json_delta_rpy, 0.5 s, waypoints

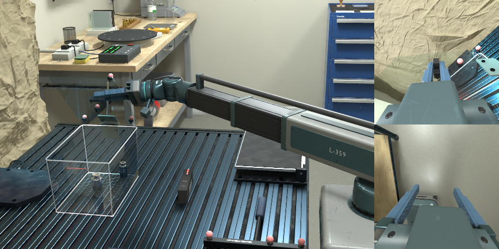R 793 -169 94, 0 0 -100, 0 -100 0, 80. L 490 980 308, -13 99 -10, 68 2 -74, 13. Camera -1067 350 821, 91 21 -35, 21 -98 -4

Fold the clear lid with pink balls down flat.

{"right": {"position": {"x": 0.1, "y": 0.3, "z": 0.2}, "rotation": {"roll": 0.0, "pitch": -0.1, "yaw": 0.0}}, "left": {"position": {"x": -36.6, "y": 0.3, "z": -36.5}, "rotation": {"roll": -7.1, "pitch": -19.8, "yaw": 4.8}, "grip": 0.12}}
